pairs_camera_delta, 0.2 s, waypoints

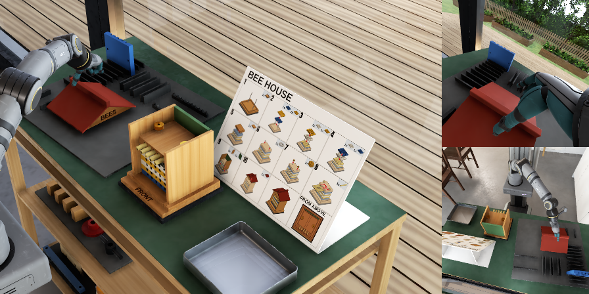R -388 -206 1920, -27 58 77, 70 -43 57, 61, tips 13 -10 103, 13 89 104, 5 37 63. Base. Camera 1131, 1 -80 -60

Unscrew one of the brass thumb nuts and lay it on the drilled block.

position x=+11 y=-2 z=-18 rotation rx=-1.1 ry=+0.7 rz=-0.1 grip=-13 thumb thumb_x=+0 thumb_y=+11 thumb_z=+1 index index_x=+0 index_y=-12 index_z=+1 middle middle_x=+0 middle_y=+0 middle_z=-1 | base forward=+0 left=+0 turn_left=+0.0
